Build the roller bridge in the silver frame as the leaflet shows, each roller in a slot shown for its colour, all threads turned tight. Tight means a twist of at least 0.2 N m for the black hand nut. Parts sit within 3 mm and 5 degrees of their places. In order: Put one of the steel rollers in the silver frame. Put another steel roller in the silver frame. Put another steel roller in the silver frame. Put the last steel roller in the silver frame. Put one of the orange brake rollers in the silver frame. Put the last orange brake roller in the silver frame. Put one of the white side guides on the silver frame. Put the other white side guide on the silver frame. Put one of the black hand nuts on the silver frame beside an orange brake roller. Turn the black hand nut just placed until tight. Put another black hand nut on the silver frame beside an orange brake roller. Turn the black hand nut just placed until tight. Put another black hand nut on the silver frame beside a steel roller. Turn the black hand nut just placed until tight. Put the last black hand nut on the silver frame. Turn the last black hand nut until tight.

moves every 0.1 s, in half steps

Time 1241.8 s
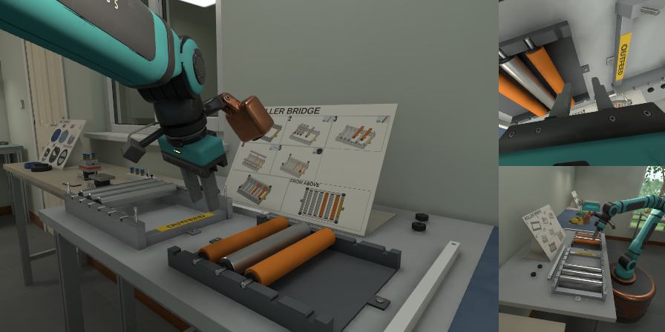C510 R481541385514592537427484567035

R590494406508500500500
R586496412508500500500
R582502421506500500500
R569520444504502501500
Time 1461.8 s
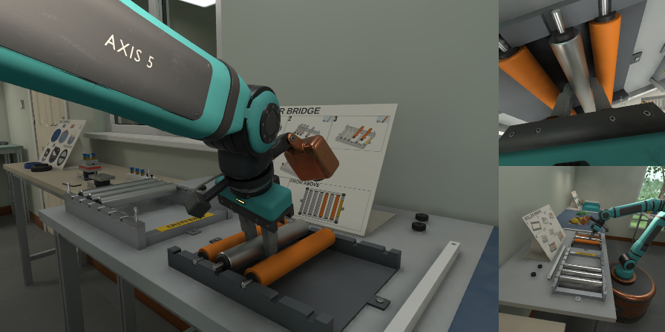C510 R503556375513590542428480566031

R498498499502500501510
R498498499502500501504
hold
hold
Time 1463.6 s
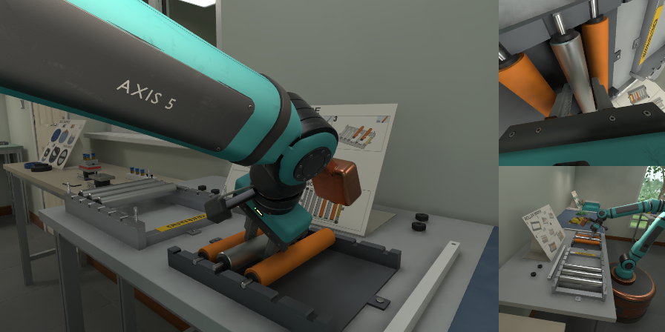C510 R502557375486580558437448557035

hold
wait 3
R499500498
hold
hold
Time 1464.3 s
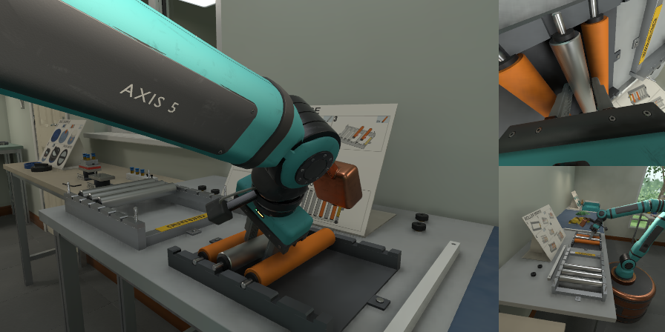C510 R502557375486580558438447558035

R499500498
hold
hold
hold
R499498498500500500465
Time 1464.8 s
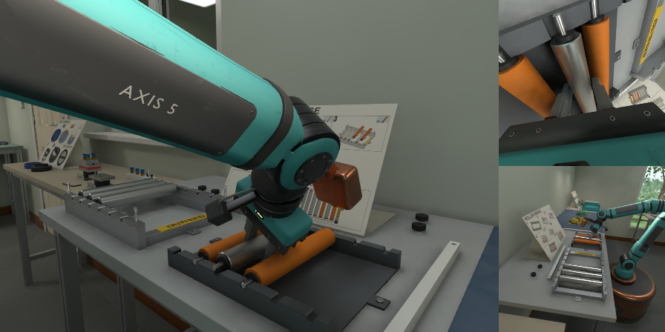C510 R501557375486580558438447558035

hold
hold
hold
hold
hold
R501496498
R501494498
R501492498
R501490498
hold
R501488496
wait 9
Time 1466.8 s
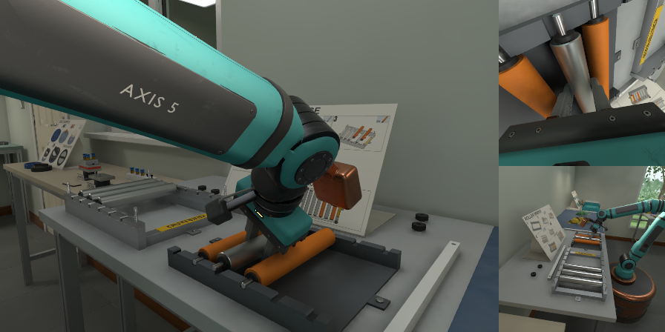C510 R501557375486580558438447558031

hold
hold
hold
hold
R501488498
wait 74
R501486498
hold
hold
hold
R499486496
hold
hold
hold
hold
hold
hold
hold
hold
hold
hold
hold
hold
hold
hold
hold
hold
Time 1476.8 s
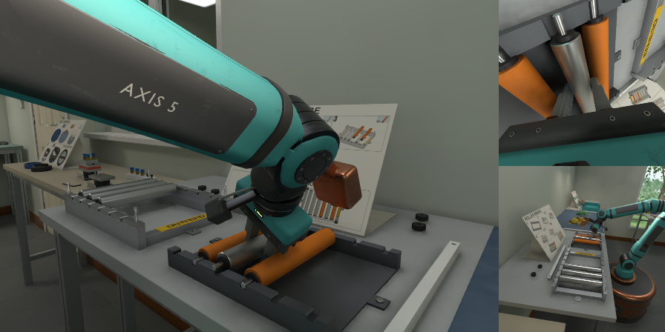C510 R501557375486581558438448558031

hold
hold
hold
hold
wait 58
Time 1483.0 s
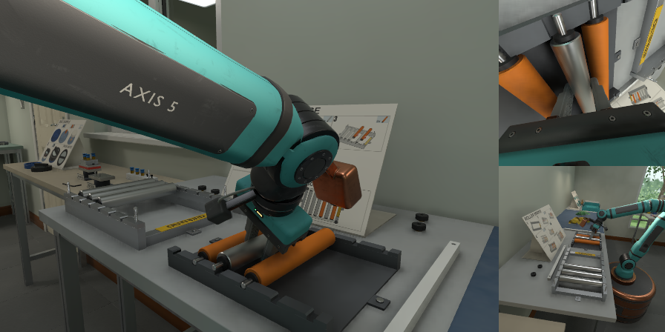C510 R501557375486581558438448558031

hold
hold
hold
hold
hold
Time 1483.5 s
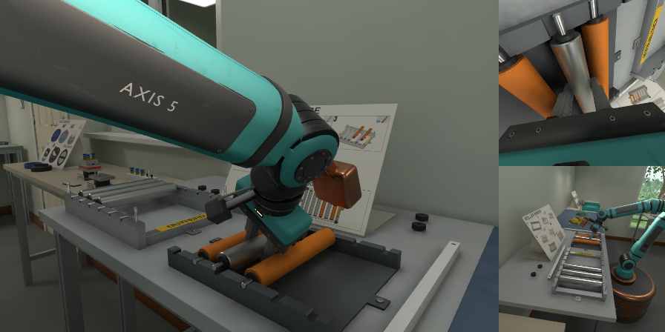C510 R501557375486581557438448558031

hold
hold
hold
hold
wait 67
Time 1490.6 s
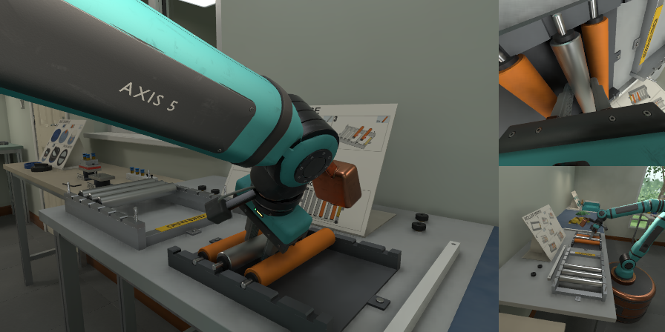C510 R501557375486581558438448558031

hold
hold
hold
hold
hold
hold
R499488498
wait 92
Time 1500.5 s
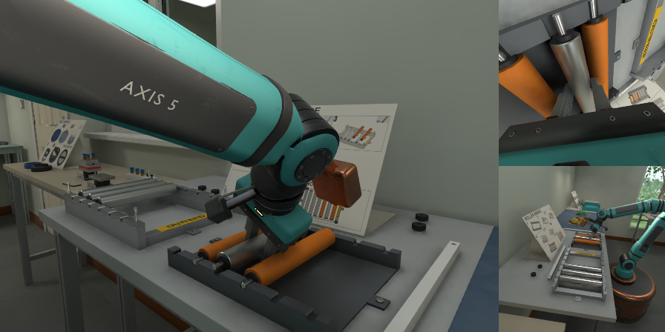C510 R501557375486581557437448558031

hold
hold
hold
hold
hold
hold
hold
hold
R499488496
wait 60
R499488498
hold
hold
hold
hold
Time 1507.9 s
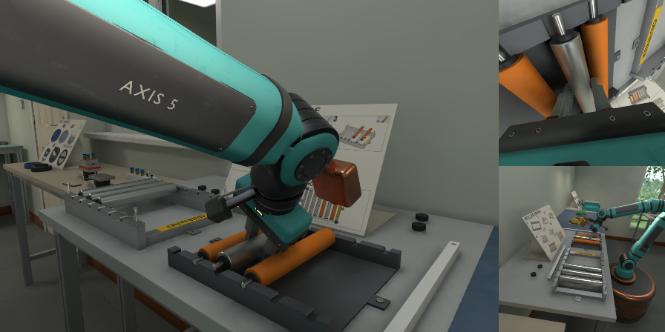C510 R501557375486581557437448558031

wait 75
R501488498
hold
hold
hold
hold
hold
hold
hold
hold
hold
hold
hold
hold
hold
hold
hold
hold
hold
hold
hold
hold
hold
hold
hold
hold
hold
hold
hold
hold
hold
hold
hold
hold
hold
hold
hold
hold
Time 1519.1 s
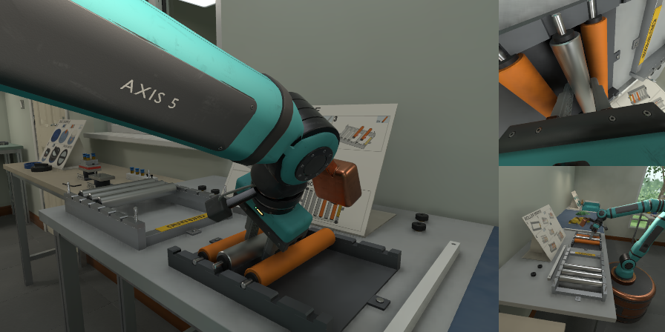C510 R501556375486581557438448558031

hold
hold
hold
hold
hold
hold
hold
hold
hold
hold
hold
hold
hold
hold
hold
hold
hold
hold
hold
hold
hold
hold
hold
hold
hold
hold
hold
hold
hold
hold
hold
hold
hold
hold
hold
hold
hold
hold
hold
hold
hold
hold
hold
hold
hold
R499488496
hold
hold
hold
hold
hold
hold
hold
hold
hold
hold
hold
hold
hold
hold
hold
hold
hold
hold
hold
hold
hold
hold
hold
hold
hold
hold
hold
hold
hold
hold
hold
hold
hold
hold
hold
hold
hold
hold
hold
hold
hold
hold
hold
hold
hold
hold
hold
hold
hold
hold
hold
hold
hold
hold
hold
hold
hold
hold
hold
hold
hold
hold
hold
hold
hold
hold
hold
hold
hold
hold
hold
hold
hold
hold
hold
hold
hold
hold
hold
hold
R499488498
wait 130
R499488498
hold
hold
hold
hold
hold
hold
hold
hold
hold
hold
hold
hold
hold
hold
hold
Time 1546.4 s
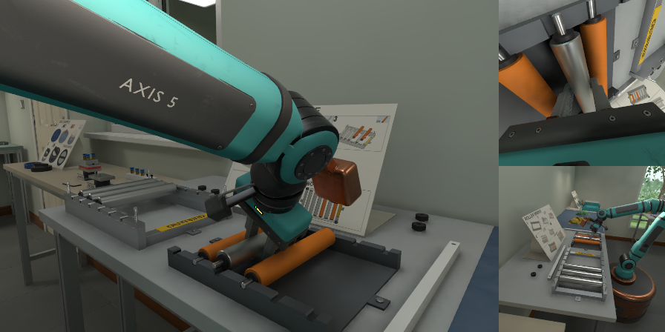C510 R501556375486581557437448558031

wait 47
R501488496
hold
hold
hold
hold
hold
hold
hold
hold
hold
hold
hold
hold
hold
hold
hold
hold
hold
hold
hold
hold
hold
hold
hold
hold
hold
hold
hold
hold
hold
hold
hold
hold
hold
hold
hold
hold
hold
hold
hold
hold
hold
hold
hold
hold
hold
hold
R499488498
hold
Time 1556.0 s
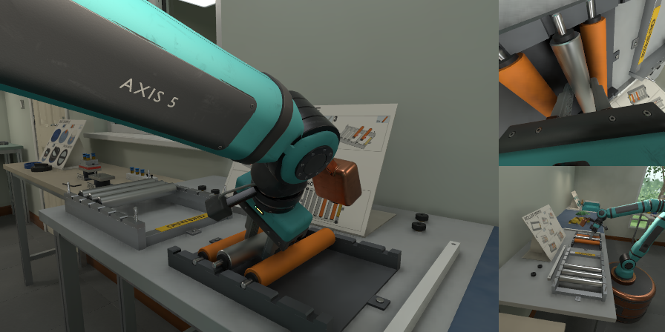C510 R501556375486581557437448558031

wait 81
R499488496
hold
hold
hold
hold
hold
hold
hold
hold
hold
hold
hold
hold
hold
hold
hold
hold
hold
hold
hold
hold
hold
hold
hold
hold
hold
hold
hold
hold
hold
hold
hold
hold
hold
hold
hold
hold
hold
hold
hold
hold
hold
hold
hold
hold
hold
hold
hold
hold
hold
hold
hold
hold
hold
hold
hold
hold
hold
hold
hold
hold
hold
hold
hold
hold
hold
hold
hold
hold
hold
hold
hold
hold
hold
hold
hold
hold
hold
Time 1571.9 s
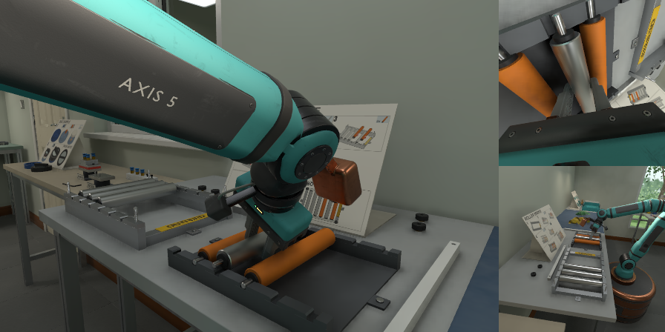C510 R501556375486581558437448558031

hold
hold
hold
R499488498
hold
hold
hold
hold
hold
hold
hold
hold
hold
hold
hold
hold
hold
hold
hold
hold
hold
hold
hold
hold
hold
hold
hold
hold
hold
hold
hold
hold
hold
hold
hold
hold
hold
hold
hold
hold
hold
hold
hold
hold
hold
hold
hold
hold
hold
hold
hold
hold
hold
hold
hold
hold
hold
hold
hold
hold
hold
hold
hold
hold
hold
hold
hold
hold
hold
hold
hold
hold
R499488498
hold
hold
hold
hold
hold
hold
hold
hold
hold
hold
hold
hold
hold
hold
hold
hold
hold
hold
hold
hold
hold
hold
hold
hold
hold
hold
hold
hold
hold
hold
hold
hold
hold
hold
hold
hold
hold
hold
hold
hold
hold
hold
hold
hold
hold
hold
hold
R499488496
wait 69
R499488498
hold
hold
hold
hold
